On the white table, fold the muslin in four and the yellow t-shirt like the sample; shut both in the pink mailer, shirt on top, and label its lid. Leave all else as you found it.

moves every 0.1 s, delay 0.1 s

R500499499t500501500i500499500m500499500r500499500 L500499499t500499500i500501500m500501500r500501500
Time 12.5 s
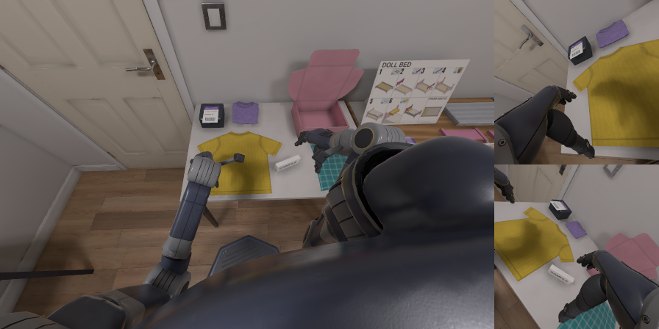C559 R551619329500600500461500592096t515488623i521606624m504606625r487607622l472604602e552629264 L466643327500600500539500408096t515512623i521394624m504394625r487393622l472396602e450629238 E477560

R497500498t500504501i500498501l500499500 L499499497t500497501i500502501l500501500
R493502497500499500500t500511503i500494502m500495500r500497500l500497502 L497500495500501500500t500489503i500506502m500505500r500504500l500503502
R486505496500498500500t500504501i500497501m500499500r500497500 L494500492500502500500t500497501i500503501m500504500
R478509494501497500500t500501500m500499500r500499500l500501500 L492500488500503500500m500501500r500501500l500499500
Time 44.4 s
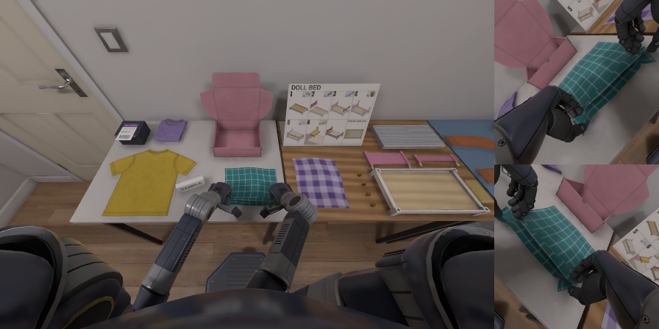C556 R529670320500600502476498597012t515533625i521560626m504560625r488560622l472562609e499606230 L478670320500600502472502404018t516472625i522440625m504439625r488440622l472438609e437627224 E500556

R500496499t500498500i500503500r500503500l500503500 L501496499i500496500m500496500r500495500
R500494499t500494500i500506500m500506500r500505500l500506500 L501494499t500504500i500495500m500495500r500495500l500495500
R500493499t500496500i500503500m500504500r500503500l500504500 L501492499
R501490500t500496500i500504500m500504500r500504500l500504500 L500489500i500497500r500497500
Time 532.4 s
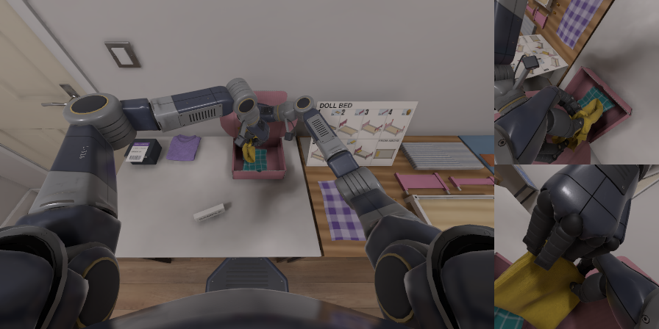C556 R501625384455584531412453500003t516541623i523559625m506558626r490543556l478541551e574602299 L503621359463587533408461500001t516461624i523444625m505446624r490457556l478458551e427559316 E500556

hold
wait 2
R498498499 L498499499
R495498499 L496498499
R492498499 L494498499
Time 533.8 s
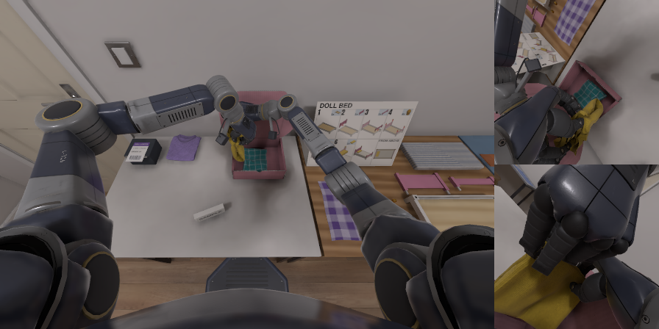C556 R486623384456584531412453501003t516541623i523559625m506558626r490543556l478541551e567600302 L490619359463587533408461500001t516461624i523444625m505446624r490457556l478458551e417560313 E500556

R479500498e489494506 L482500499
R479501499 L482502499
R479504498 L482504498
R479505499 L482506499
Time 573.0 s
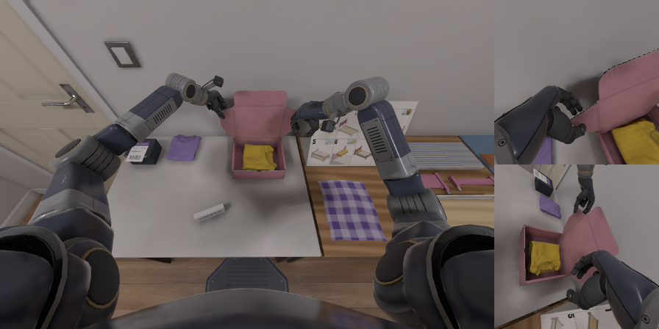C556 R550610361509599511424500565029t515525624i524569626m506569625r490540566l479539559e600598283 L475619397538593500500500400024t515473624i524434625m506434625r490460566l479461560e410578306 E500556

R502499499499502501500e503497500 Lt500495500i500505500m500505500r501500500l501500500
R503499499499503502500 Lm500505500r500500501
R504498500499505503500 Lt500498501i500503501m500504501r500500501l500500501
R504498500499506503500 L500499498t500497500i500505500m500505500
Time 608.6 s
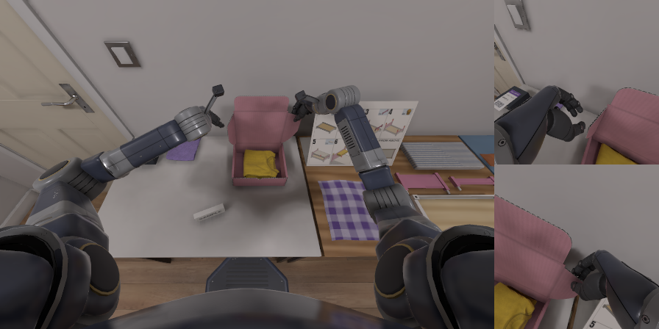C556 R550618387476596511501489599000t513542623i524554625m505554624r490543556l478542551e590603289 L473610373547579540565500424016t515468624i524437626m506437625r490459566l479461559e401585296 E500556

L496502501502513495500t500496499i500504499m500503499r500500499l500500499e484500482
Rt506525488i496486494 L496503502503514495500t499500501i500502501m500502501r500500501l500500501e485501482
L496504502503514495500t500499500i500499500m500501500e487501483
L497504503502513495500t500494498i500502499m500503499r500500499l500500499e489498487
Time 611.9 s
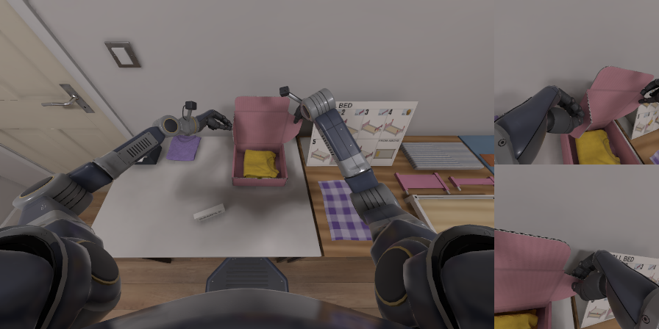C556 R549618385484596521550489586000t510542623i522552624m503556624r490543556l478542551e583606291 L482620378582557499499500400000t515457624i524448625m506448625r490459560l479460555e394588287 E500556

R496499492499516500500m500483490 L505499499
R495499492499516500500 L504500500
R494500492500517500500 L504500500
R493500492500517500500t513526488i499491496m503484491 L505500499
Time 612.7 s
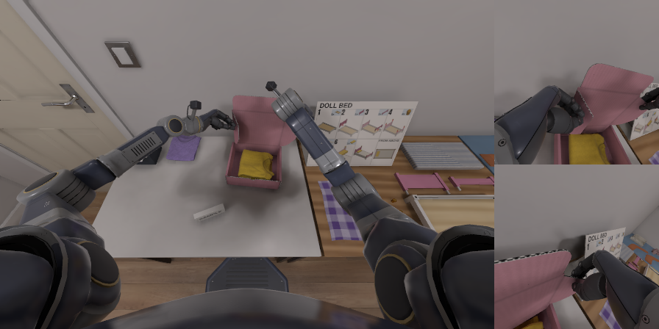C556 R545618379495596526585490552000t511543623i523551624m507558625r490543556l478542551e572605297 L485620378582557499499500400000t515457624i524449625m506448625r490459560l479460555e396588289 E500556

R489499495499516500500 L502499499
R491499496499516500500
R491500497500515500500
R491499498500514500500
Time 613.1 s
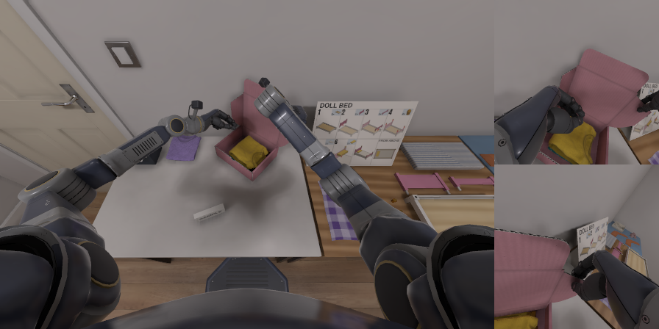C556 R541618377502597526595490531000t512542623i523552624m505556624r490543556l478542551e564602302 L486620378582557499499500400000t515457624i524448625m506448625r490459560l479460555e396587290 E500556

R492498499500513500500e474495506
R492497501501512501500e463504499
R494500500500510500500e458509493
R497503498499507499500t513526488e470505494
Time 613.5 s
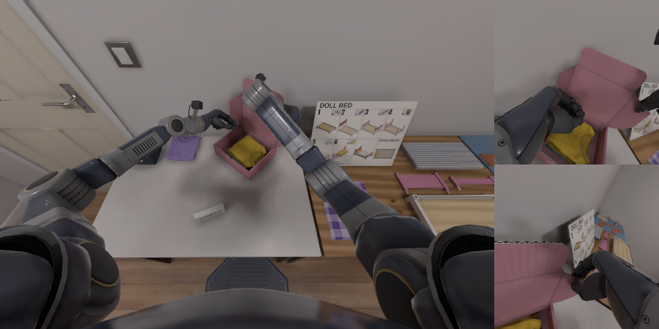C556 R538617377507596526599490511000t512542623i523551624m505557624r490543556l478542551e552601304 L486620378582557499499500400000t515457624i524448625m506448625r490459560l479460555e396587290 E500556

R498503498500505500500 L500499499
R500501499500503500500
R501500500
hold
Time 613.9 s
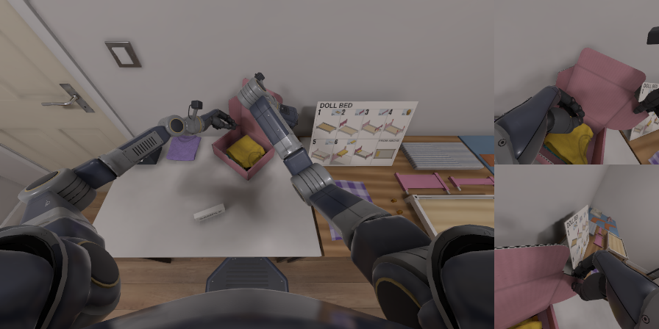C556 R537618377509597524599490504000t511542623i523551624m505557625r490543556l478542551e544602303 L486620378582557499499500400000t515457624i524448625m506448625r490459560l479460555e396587290 E500556

hold
Rt514526487i498491496
L500499499
R502500499501499500500 L496499499500501501500t500498499i500501500m500500499r500500502l500500501
R503500498501497500500 L490499499500502501500t500503500i500498500m500497500r500500504l500500502
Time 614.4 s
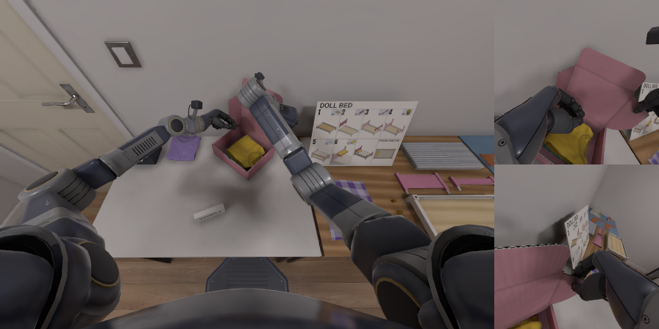C556 R537618377509597524599490504000t512542623i524551624m505557625r490543556l478542551e544602303 L485620378582558499499500400000t515457624i524448625m506448625r490459560l479460555e396587290 E500556

R504500497501493500500 L482499498500504500500t500507500i500494500m500494500r500501504
R505500497500490500500 L475499498500506500500t500506500i500496500m500496500r500500504l500500502
R506500496500487499500 L472499499500507500500t500508500i500492500m500493500
R507500496500486499500t515526487m500481488 L474498499500508500500t500504500i500496500m500496500l500500502e501504498
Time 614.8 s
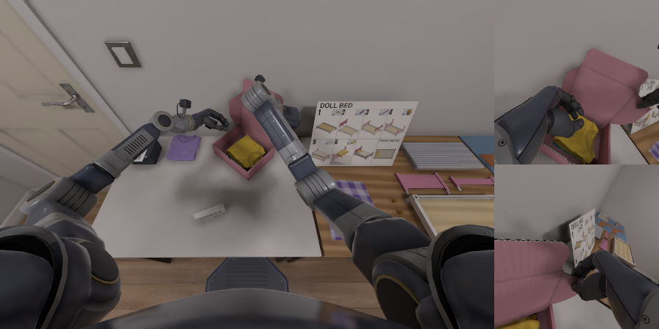C556 R538618376506596526598489517000t512542623i524551624m505557624r490543556l478542551e548605301 L476620378581558494492500400005t515463624i524443625m506443625r491460565l479460557e396591286 E500556

R508499496500485500500 L478498500500508500500t500507500i500493500m500493500e502500502
R508499497500484500500 L483499500500508500500t500504500i500496500m500496500e504499506
R508499498500484500500 L488499500500509500500t500507500i500494500m500494500l500501501
R507500498500485500500t512526487i496488495 L490498501500511500500t500504500i500497500m500497500
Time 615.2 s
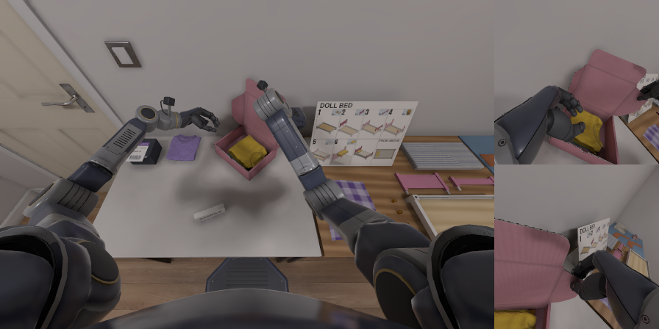C556 R541618375500596527591489540000t514542624i524553625m505555624r490543556l478542551e554611296 L467620378580558484480500402018t515469624i524436625m506436625r491459566l479460559e396592286 E500556

R507499499501485500500 L491498502500511500500t500506500i500495500m500495500
R508499499500484500500 L493499503500511500500
R508499500500484500500i498486494m500484490 L494499503500511501500t500505500i500495500m500495500
R508499501500484500500 L495498503500511501500i500496500
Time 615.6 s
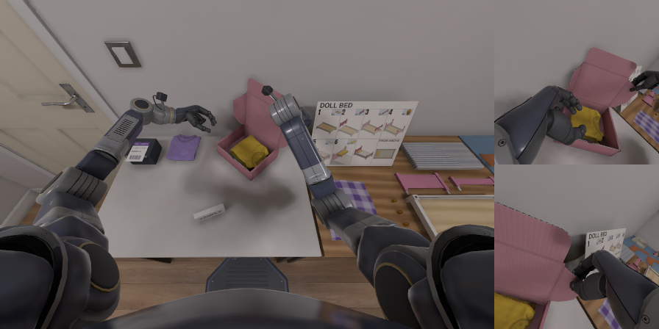C556 R543618375494596526579489560000t516542624i522555626m505553623r490543556l478542551e560615290 L463620379576558470464500407030t515476624i524431625m506431625r491459566l478461559e400590292 E500556

R507499501500484500500t509526487i498485493m500487491 L495498504500511500500t500505500i500495500m500495500
R507499502501485500500t507527487m501489493 L496499504500511500500
R507500502501485500500 L498499504500511500500t501505500i500496500m500496500
R507499503500484500500 L500498504500510500500i500497500m500497500
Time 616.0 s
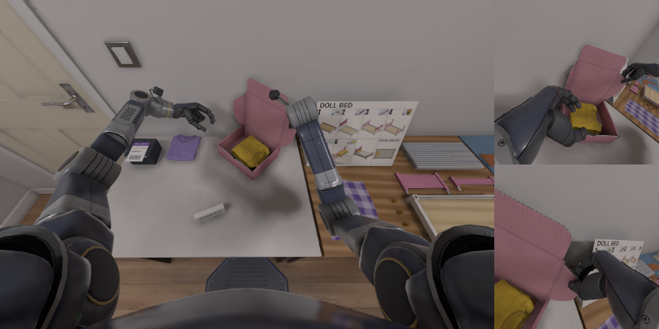C556 R546618376488596524562489577000t519541624i526555626m505551622r490543556l478542551e564617286 L460620381570558458449500414040t514481624i524426625m506426625r491459566l478461559e408584302 E500556

R507499504500484500500t504526487m501490494 L501497501500507501500
R508499505500484500500e513498498 L502498498500504501500t500501500
R507499504500484500500
R506498505501484500500t501527487i494483492m498490494
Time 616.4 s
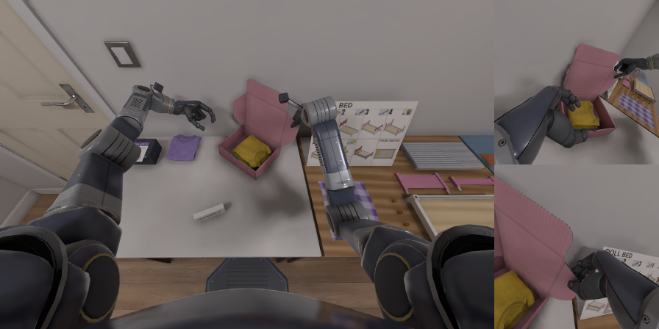C556 R548618378483596520542489590000t521541624i526556626m508550621r490543556l478542551e569617284 L460619382566558452441500419045t515483624i524423625m506423625r491459566l478461559e421577311 E500556

R504498506501484501500
R502499507500484501500
R501499507500485500500t500527487i495482492m500494496
R501499506500486500500
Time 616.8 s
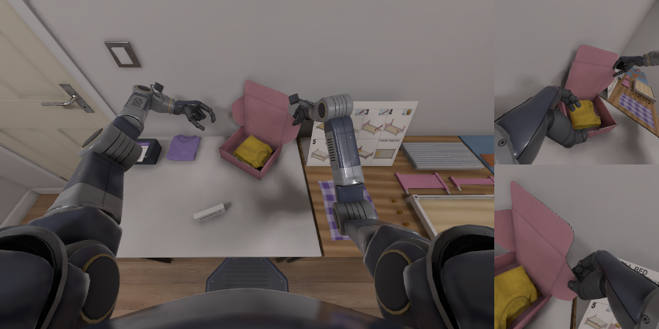C556 R549618382478596515519489598000t520541624i525556626m505549621r490543556l478542551e573616284 L460619382566558452441499419045t515483624i524423625m506423625r491459566l478461559e422576312 E500556

R500499505500488500500
R500499504500491500500t498527487
R500499502500494500500
R501499500500496500500
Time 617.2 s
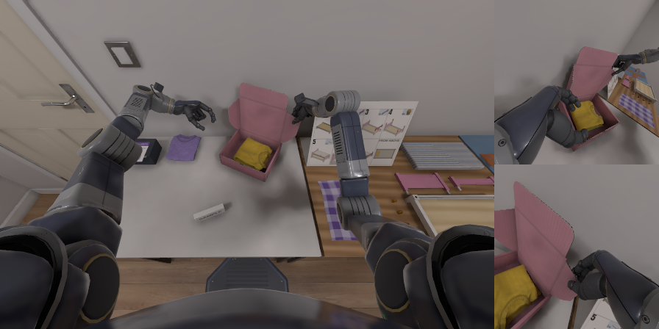C556 R549618384476596511503489599000t520541624i525556626m507549621r490543556l478542551e575613287 L460619382566558452441499419045t515483624i524423625m506423625r491459566l478461559e422576312 E500556

hold
R500499499t497527487m499495497
hold
hold
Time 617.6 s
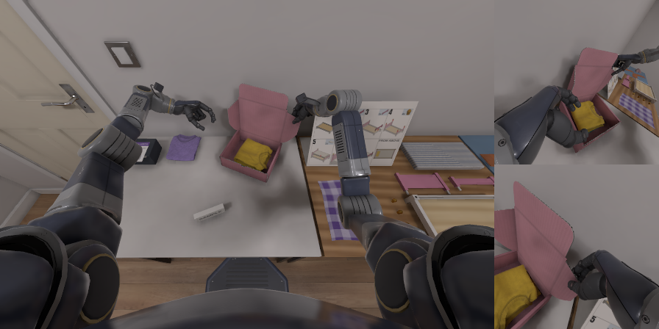C556 R549618384476596511501489599000t520541624i525556626m507550621r490543556l478542551e575613287 L460619382566558452441499419045t515483624i524423625m506423625r491459566l478461559e422576312 E500556

Rt496527486
hold
R501499499m499496498
hold
hold
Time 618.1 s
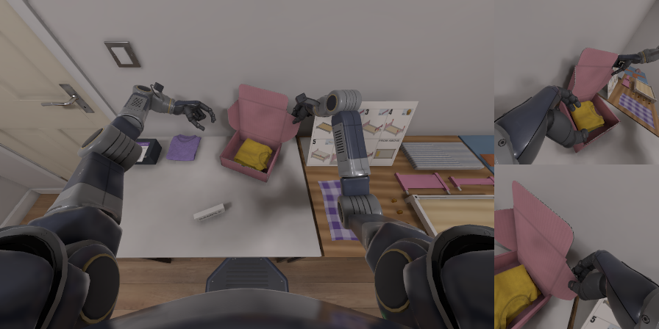C556 R550618384476596511501489599000t519541624i525556626m506550621r490543556l478542551e575613287 L460619382566558452441499419045t515483624i524423625m506423625r491459566l478461559e422576312 E500556

Rt496527487
hold
hold
hold
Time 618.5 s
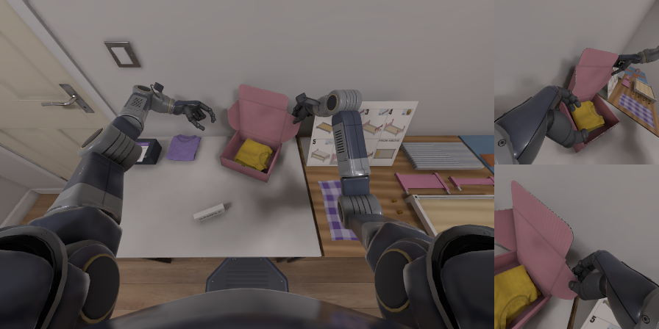C556 R550618384476596511501489599000t518541624i525556626m506550622r490543556l478542551e575613287 L460619382566558452441499419045t515483624i524423625m506423625r491459566l478461559e422576312 E500556

R500499498500499500500t495527486m500496498
R500499497500498500500
R500499496501497500500 L501499495
R499499495501497500500 L501499494501499500500m500499500
R498499494500496500500 L500499493501498500500
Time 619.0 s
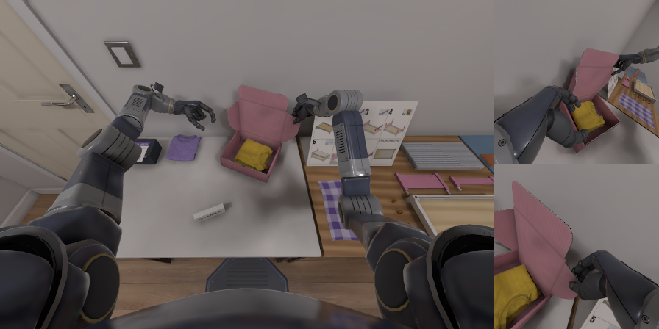C556 R550618384475596511499489599000t518542624i525556626m506551622r490543556l478542551e576613287 L460619381566558452441499419045t515483624i524423625m506423625r491459566l478461559e421577311 E500556

R498499493500496500500 L500498492
R499499494500496500500t494527487m499496499 L501499492500498501500
R499500494500496500500 L502499493t500501500i500499500
R499500494500496500500 L502499493501498501500
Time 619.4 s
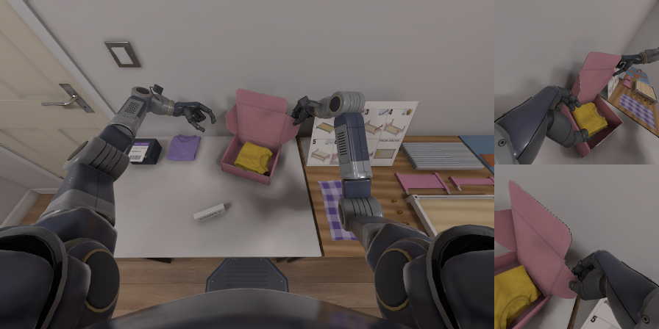C556 R549618382475596509493489599000t517542624i525556626m506552622r490543556l478542551e576613286 L460619379566559454443500418046t515483624i524423625m506422625r491459566l478461559e413581306 E500556

R499499494500496500500 L502498493
R499499494500496500500t496526486m500493496 L501499493501498500500
R499499494500495500500 L501499494e493501495
R499499494500495501500 L501499493500499500500
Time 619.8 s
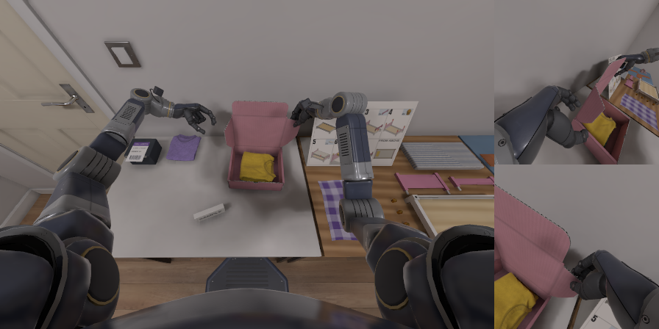C556 R548618379475596508488489599000t515542624i524555625m505554624r490543556l478542551e576614285 L461619377567560456445500416047t515484624i524422625m506422625r491459566l478461559e408584302 E500556

R499499494500496500500 L501499493500498501500
R498499494500496500500 L502499493501498501500
R498499494500496500500 L501499494
R499499494500497500500 L501499494500499500500
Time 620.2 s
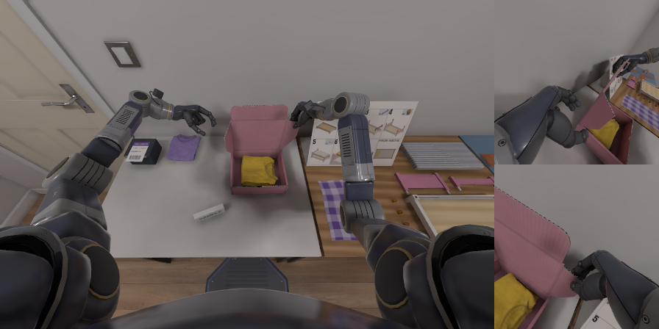C556 R547618377474596506481489598000t514542624i524554625m505554623r490543556l478542551e577614285 L461619375568561458447500415047t515484624i524422625m506422625r491459566l478461559e403585298 E500556

R500500495500497500500 L501499494500498500500
R500500496500497500500
R500499497 L500499497
hold
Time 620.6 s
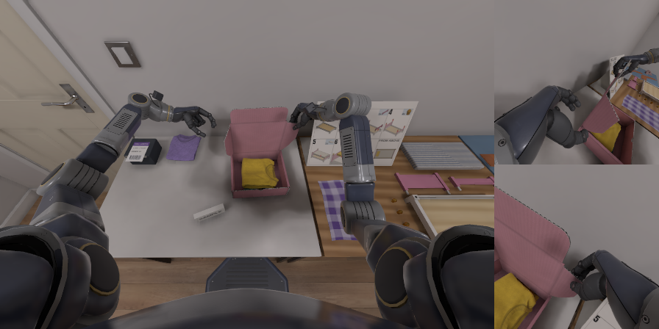C556 R547618376474596505477489597000t514542624i524554625m505554623r490543556l478542551e577615284 L462619373568561460449500414047t515484624i524422625m506422625r491459566l478461559e401586295 E500556

hold
hold
R499499499500499500500 L502499498
L504499497
L507500496501500501500
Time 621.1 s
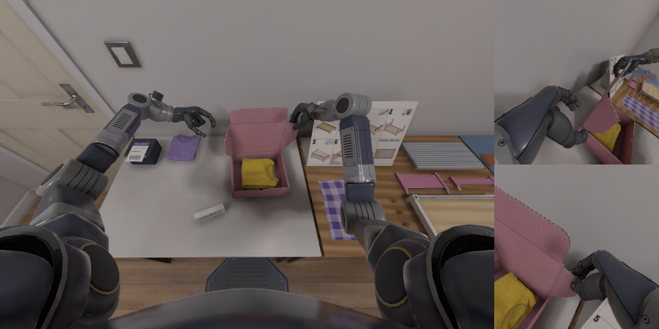C556 R547618375474596505476489597000t514542624i524554625m505554623r490543556l478542551e577614284 L462619373568561460449500414047t515484624i524422625m506422625r491459566l478461559e401587295 E500556

L510500495
L512500494
L512500494
L512500495500499500500
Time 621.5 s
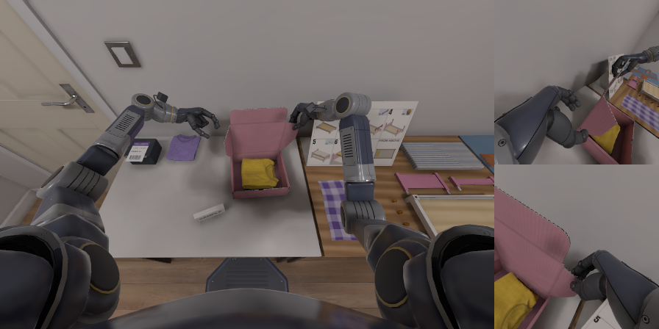C556 R547618375474596505476489596000t514542624i524554625m505554623r490543556l478542551e577614284 L466619372568562460449501414047t515484624i524422625m506422625r491459566l478461559e401588294 E500556

L512500496
L512500496
L512500497e502498503
L513500497
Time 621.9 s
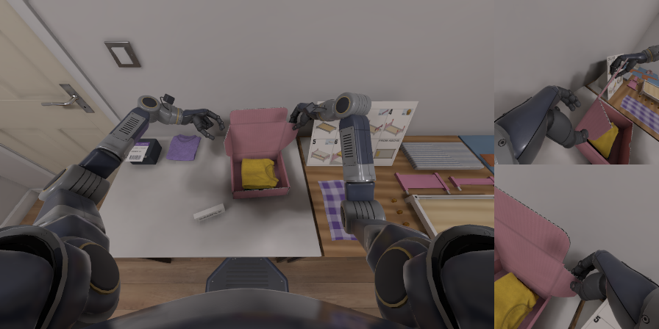C556 R547618376474596505476489596000t514542624i524554625m505554623r490543556l478542551e577614284 L471620370568562461450500414047t515484624i524422625m506422625r491459566l478461559e401589293 E500556

R500499498500500501500 L513500498500500501500
R500499498500502501500 L513500497
R501499499500504500500 L513499497
R500499499500505500500 L513500497
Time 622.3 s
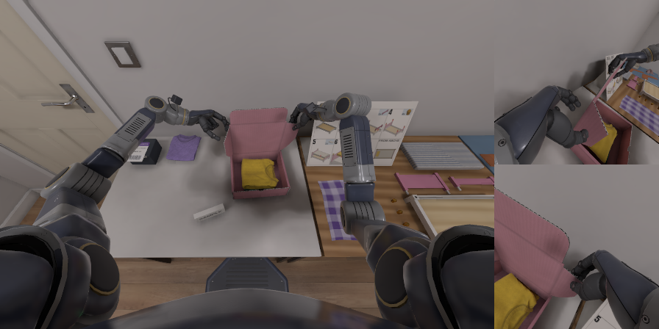C556 R547618375473596505478489597000t514542624i524554625m505554623r490543556l478542551e577615284 L476620370567562460449500414047t515484624i524422625m506422625r491459566l478461559e402589294 E500556

R500499498500505500500 L512500498
R500499498500505500500 L512499498
R500499499500505500500 L511499497
R500499499500505500500 L508499497
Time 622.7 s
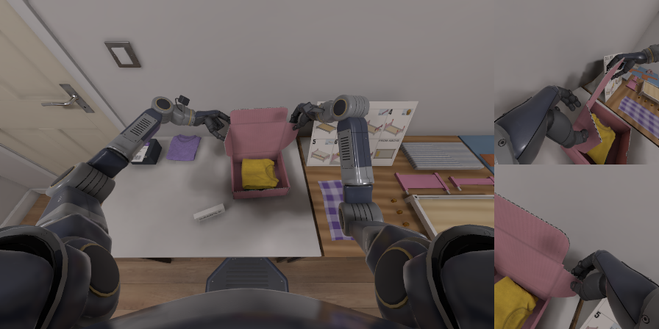C556 R547618375474596507485489598000t514542623i524554625m505555623r490543556l478542551e576616283 L482620369568562460449500414047t515484624i524422625m506422625r491459566l478461559e404590295 E500556

R500499498500504500500 L505499498
hold
R499499499500501500500
Lt500499500
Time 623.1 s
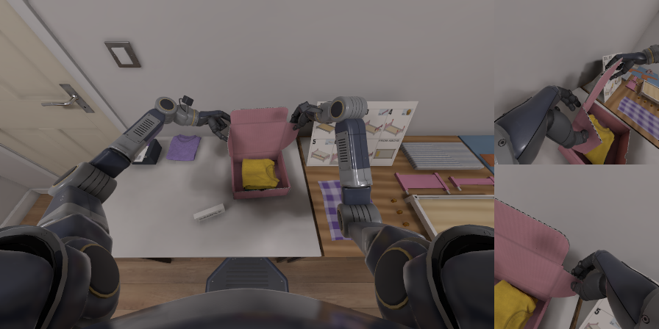C556 R547618375474596508491489599000t513542623i524553625m505555624r490543556l478542551e575616283 L484620369567562460449500414048t515485624i524422625m506422625r491459566l478461559e404590296 E500556

hold
hold
R500499498501504500500 L500499498500500499500
R500499498501508499500e500502497 Lt501498500
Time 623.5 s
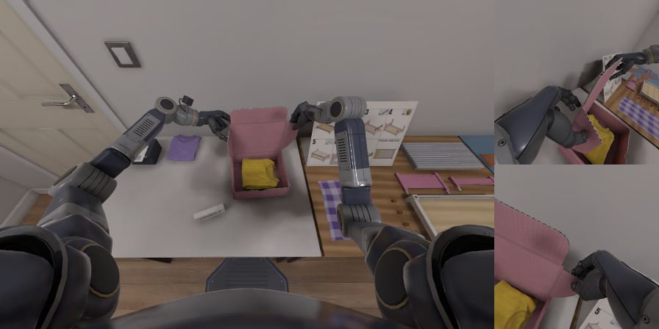C556 R547618375474596508492489599000t513542623i524553625m505555624r490543556l478542551e575616283 L484620369567562460449500414048t515485624i524422625m506422625r491459566l478461559e404590295 E500556

R500499496500511499500
R500499494500514500500t500525488m500490496 L501499499
R499499493500516500500
R499500493500516500500
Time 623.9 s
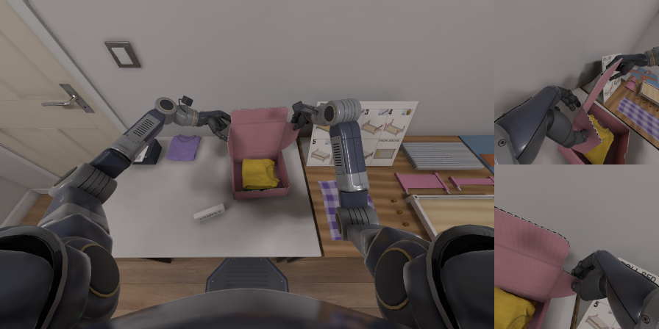C556 R547618375477596513508489599000t513542623i524553625m506556624r490543556l478542551e574618281 L484620369568562460449500414047t515484624i524422625m506422625r491459566l478461559e404590295 E500556

R499499494501516500500m499488494
R498499493500516500500 L501500499
R498500492500516500500t502525488 L502500499
R498500492500516500500 L503499500
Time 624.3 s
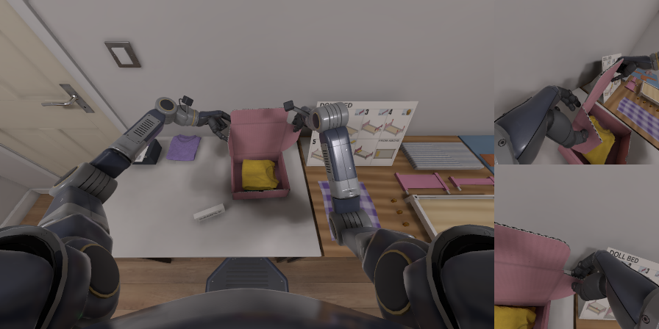C556 R547618372481596518532489594000t511542623i524551624m505557625r490543556l478542551e570620279 L484620369568562460449500414047t515484624i524422625m506422625r491459566l478461559e404590296 E500556

R497500492500516500500t504525488i497489495m500486493 L503499500
R496500492500516500500 L503499500
R495500491500516500500t506525488m500484492
R495499491500516500500 L502500500
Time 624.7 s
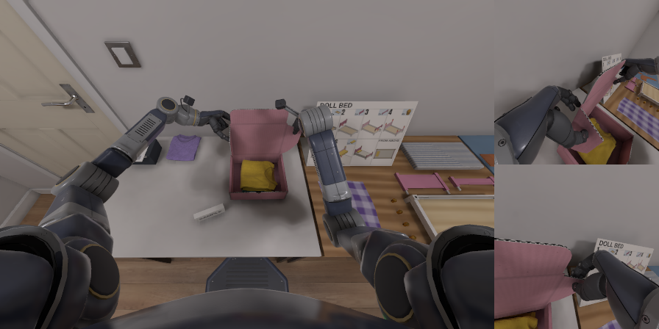C556 R546618370486596523554488583000t510543623i524550624m506558625r490543556l478542551e566621279 L485620369568562460449500414047t515484624i524422625m506422625r491459566l478461559e405590296 E500556

R494499491499516500500 L503500500t501499500
R493500491499516500500 L504499499t501498501
R491500491500516500500t508525488m496485492 L504499499
R491500493500515500500 L504499499
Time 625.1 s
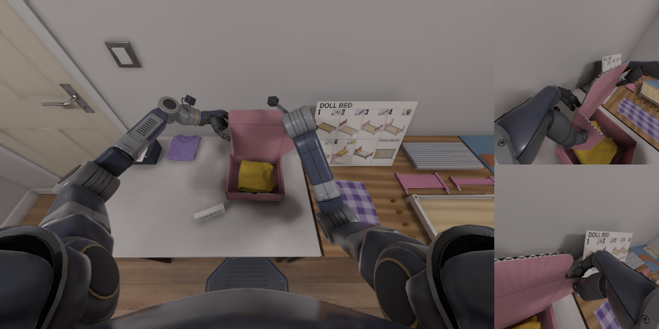C556 R544618366491596526573489568000t509543623i523549623m510558625r490543556l478542551e562620282 L486620370568562460449500414048t515485624i524422625m506422625r491459566l478461559e406590297 E500556

R494500495500509500500t511524489i497492496m495483491 L504500499
hold
R499500499499500500500t513523489m498480489
Rt516524489i498492496e503497504 Lt502497499
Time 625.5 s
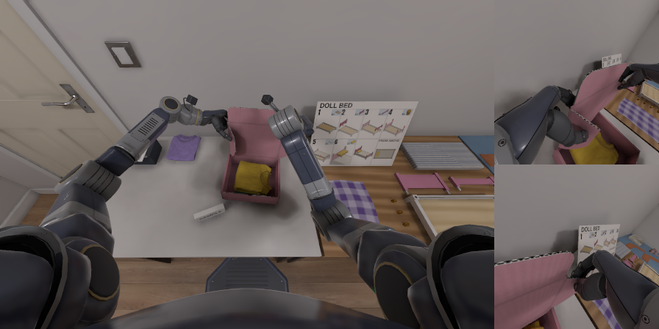C556 R542618364495596527581488557000t506544622i522549623m503559626r490543556l478542551e560619284 L487620370568562460449500414048t514485625i524422625m506422625r491459566l478461559e407590297 E500556

hold
Lt502498499
Rt517525488
L500499499t501498500
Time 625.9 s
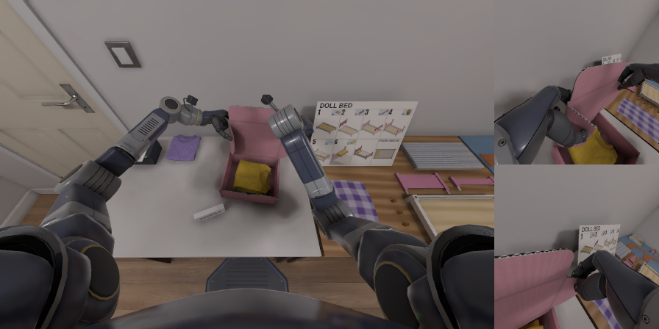C556 R542618364495596527581489557000t506543622i522549623m502559626r490543556l478542551e560619284 L487620370568562460449500414047t515483624i524421625m506422625r491459566l478461559e406590297 E500556

R501500499t518525488m503480489 L499499499t501499500i500502500m500501500
R501500499499501501500 L498499499500501500500t501500500i499500500m500503500
L497499500500502500500t501491499i499504500m500504500r500500499l501500499
R500500499 L496499501500503500500t502484498i499507500m500506499r499500497l501500497
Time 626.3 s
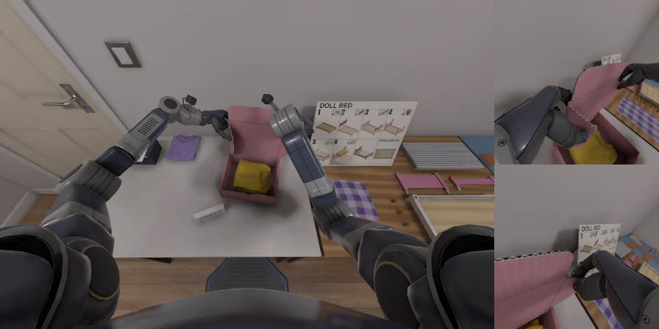C556 R542618364494596526582490557000t508544622i522549623m508559626r490543556l478542551e560619285 L486620370568561459448500414047t515484624i524421625m506424625r491459566l478461559e406590297 E500556

Rt517525488m497480488 L496499502500504500500t501489499i500505500m500502500
L497499502500504500500t501492499i500508499m500503499r500500497
L498499502500503500500t500495499i500509498m500503499l500499498
Rt518525487m498479487 L498499502500503500500r500499498
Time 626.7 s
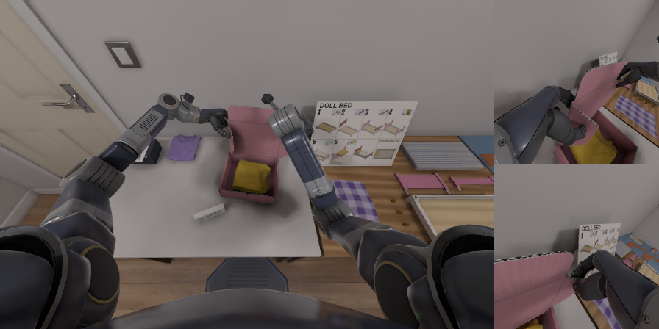C556 R542618364494596526582490557000t508544622i522549623m506559626r490543556l478542551e560619285 L485620371565561456444500417034t515475624i524424625m506428624r490459563l479461557e409589300 E500556

L498500503500504500500t500495499i500507499m500502500
Rt519526487i498492496m498479487 L498499504500504500500t500495499
L499499504500503500500t500494499m500502500
L499499504500503500500i499504500
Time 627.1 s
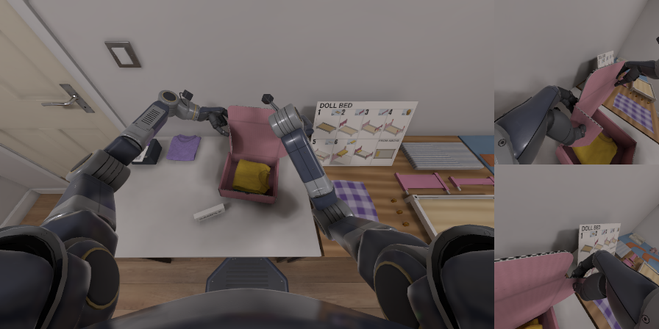C556 R542618364494597526582490557000t509544622i522549624m508558625r490543556l478542551e560619285 L484620373563561452440500420030t515474623i524428625m506431624r490459561l479460555e412587303 E500556

L500499503500503500500t501494499i499505499
L501499502i499505499m500501500
R500500499500502500500t520526487i499492496m498478486 Lt501498500m500500501
R499500499500503500500 Li500504500r500500501l500500501
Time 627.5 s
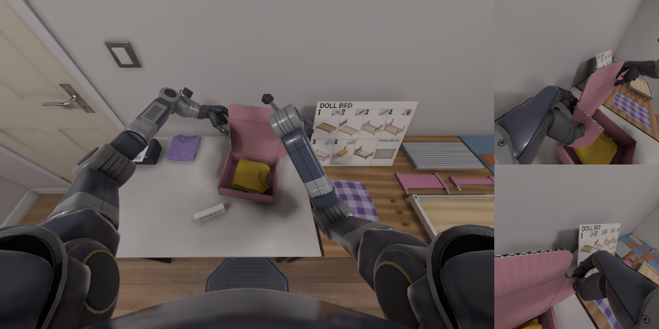C556 R542618364494597526582490557000t509544622i521550624m507558625r490543556l478542551e560619285 L483620375562561450437500422027t514473623i523429625m506432624r490459561l479460555e415585306 E500556

R498500499500503500500 Lt501497500
R497500499500504500500 Lm500501500
R495500500500506500500 Lt500495499i500504499
R493500500500507500500 Li500504499
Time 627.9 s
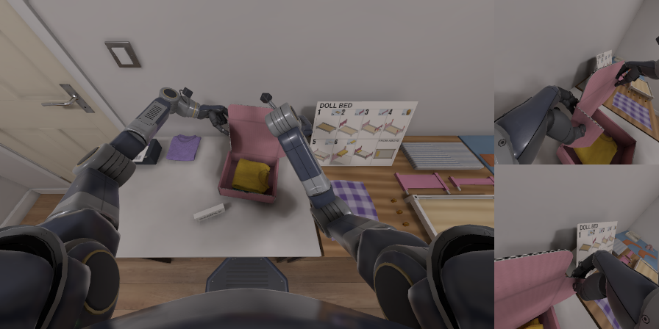C556 R541618364496597526585490552000t509543623i522550624m505559625r490543556l478542551e559618286 L483620375562561450437500422028t514474624i523430625m506433625r490459562l478460556e415585306 E500556

R492500499500508500500 Lt501494499m500501500
R492500500500508500500 L502499498501501500500
R494500500500506500500
hold
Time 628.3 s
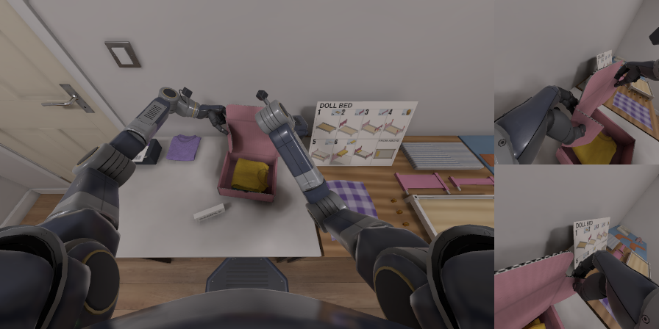C556 R539618365499597526590489542000t509544623i522550624m505558625r490543556l478542551e556616289 L483620375561561450437500422026t514474624i523432625m506434625r490459562l478460556e415585306 E500556

hold
hold
R495500500500501501500
R493500500501503501500
R491500500501506500500
